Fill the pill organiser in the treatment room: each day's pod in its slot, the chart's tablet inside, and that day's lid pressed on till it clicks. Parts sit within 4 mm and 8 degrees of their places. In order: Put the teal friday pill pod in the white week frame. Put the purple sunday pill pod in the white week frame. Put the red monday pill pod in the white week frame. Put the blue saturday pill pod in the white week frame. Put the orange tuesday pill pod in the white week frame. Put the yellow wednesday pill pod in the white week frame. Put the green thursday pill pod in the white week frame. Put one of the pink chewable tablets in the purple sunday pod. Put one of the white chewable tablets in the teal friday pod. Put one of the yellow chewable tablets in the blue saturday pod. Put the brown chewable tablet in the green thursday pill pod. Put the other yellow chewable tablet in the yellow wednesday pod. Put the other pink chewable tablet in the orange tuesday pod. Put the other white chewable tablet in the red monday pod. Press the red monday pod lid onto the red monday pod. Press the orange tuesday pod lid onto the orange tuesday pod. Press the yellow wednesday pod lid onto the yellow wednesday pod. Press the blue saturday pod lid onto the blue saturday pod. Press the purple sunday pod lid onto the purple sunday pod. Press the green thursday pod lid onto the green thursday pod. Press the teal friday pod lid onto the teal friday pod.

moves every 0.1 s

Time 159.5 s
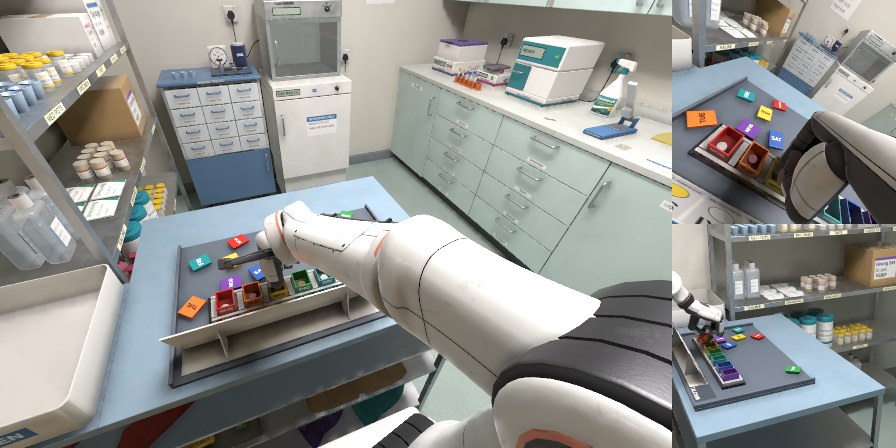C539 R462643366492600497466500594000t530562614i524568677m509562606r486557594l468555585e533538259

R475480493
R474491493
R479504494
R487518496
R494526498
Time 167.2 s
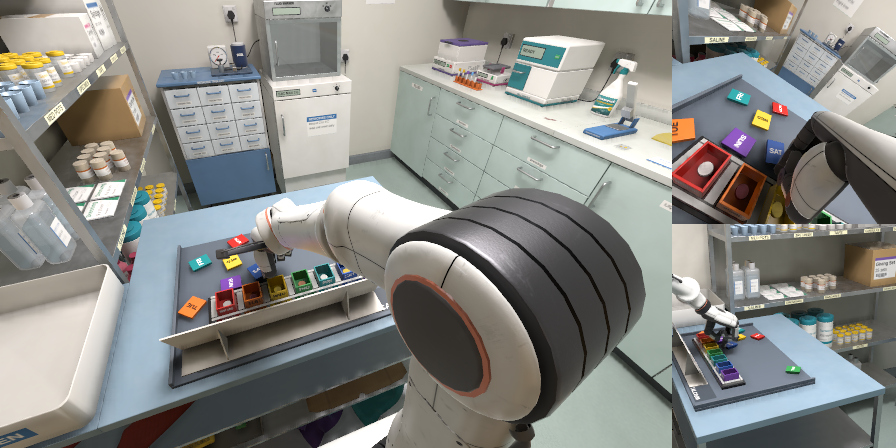C539 R456653381492600497466500594000t530562614i525566676m509562606r486557594l468555585e523537277

R497499503
hold
hold
hold
R501487500
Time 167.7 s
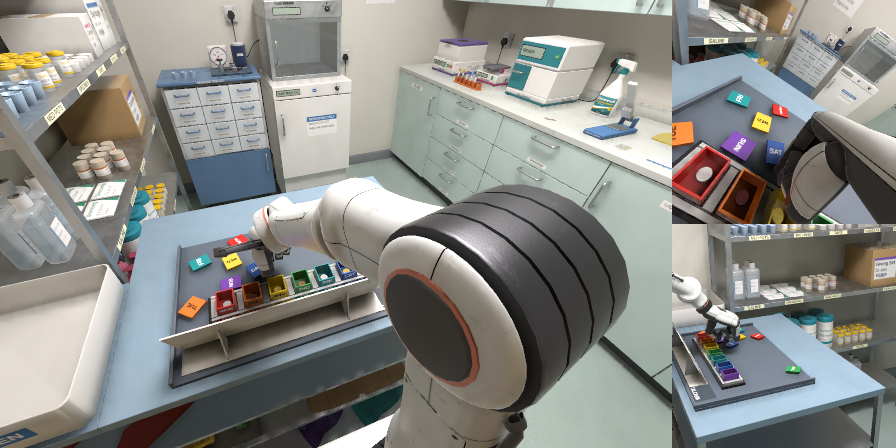C539 R455652381492600497466500594000t530562614i525566676m509562606r486557594l468555585e522537277

R501474500
R501468499
R501472499
R500483500
R500494500
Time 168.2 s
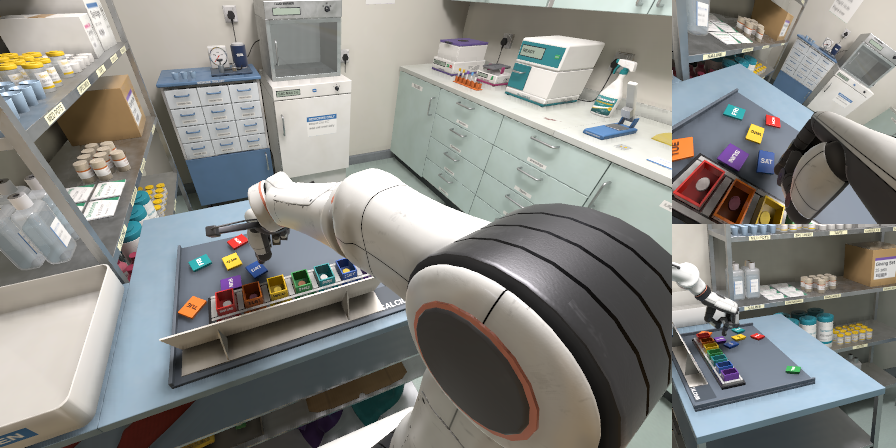C539 R455639382492600497466500594000t530562614i525566676m509562606r486557594l468555585e526537272

R501500499499500500500
hold
hold
Ri500503501
Rt500501507i500508502m500500505
Rt497489541i499537507m499506529
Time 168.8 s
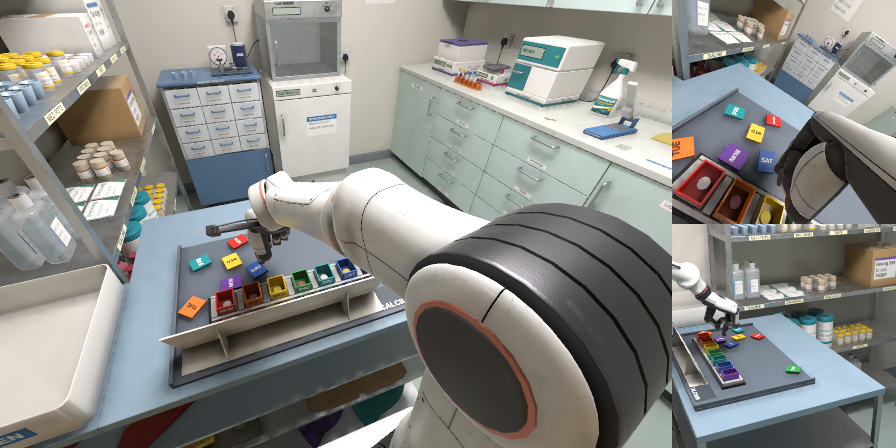C539 R455640381492600497466500594000t530563618i525569677m509561609r486557594l468555585e525537272

Rt493456562i503565505m498537561l501500500
Rt492430551i504565501m499572564
Rt495434522i507548495m501571540l501500500
Rt499467502i507523495m503546511
Rt500487498i505513497m502523500
